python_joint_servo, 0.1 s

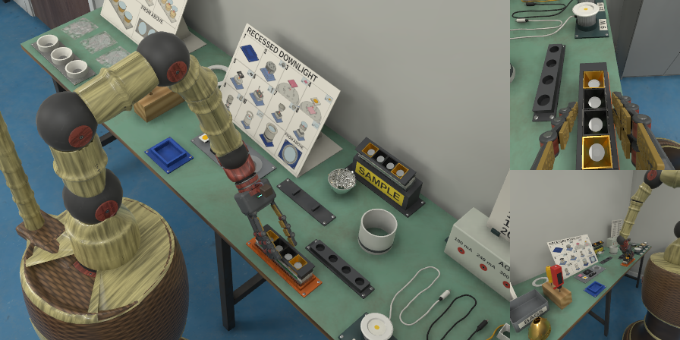R joints 15 -2 72 93 -75 47 -24, 355 -287 874, -16 -69 -71, -98 22 1, 52. Torso joints 262. Base. Camera -492 -838 2287, 54 40 -74, 59 -81 -1
arm.servo_j([0.258, -0.037, 1.256, 1.624, -1.316, 0.815, -0.420])
arm.gripper.move(0.052)
torso.move(0.262)
base.move(0.000, 0.000, 0.000)

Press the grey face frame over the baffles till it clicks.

arm.servo_j([0.257, -0.035, 1.254, 1.624, -1.313, 0.816, -0.422])
arm.gripper.move(0.064)
